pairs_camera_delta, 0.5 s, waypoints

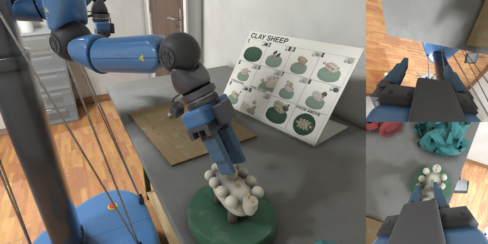R 92 76 510, 44 89 10, -60 38 -70, 33. L -317 -276 1088, -3 89 45, 39 42 -82, 94. Base. Camera 454, -4 -88 -47

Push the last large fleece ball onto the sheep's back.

R: position x=+18 y=-50 z=+87 rotation rx=+0.5 ry=-17.1 rz=+0.0 grip=+4 | L: position x=+0 y=+0 z=+0
